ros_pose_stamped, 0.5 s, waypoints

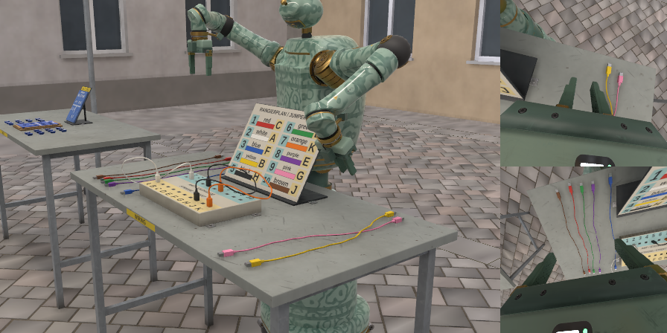R 417 -187 1234, 0 0 -100, -35 94 0, 110. L 128 523 991, -55 -21 -81, -35 94 -1, 27. Base. Camera 850 1951 1395, -28 -93 -24, -96 29 -1
right_pose: {position: {x: 0.4171, y: -0.1869, z: 1.2338}, orientation: {x: -0.176, y: 0.984, z: 0.001, w: 0.002}}
right_gripper: {position: 0.1100}
left_pose: {position: {x: 0.1277, y: 0.5229, z: 0.9910}, orientation: {x: 0.168, y: -0.936, z: 0.060, w: 0.303}}
left_gripper: {position: 0.0271}
base: {forward: 0.0000, left: 0.0000, turn_left: 0.000}

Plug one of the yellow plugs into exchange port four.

right_pose: {position: {x: 0.4172, y: -0.1869, z: 1.2335}, orientation: {x: -0.176, y: 0.984, z: 0.001, w: 0.002}}
left_pose: {position: {x: 0.0286, y: 0.5762, z: 0.9226}, orientation: {x: 0.154, y: -0.873, z: 0.077, w: 0.457}}
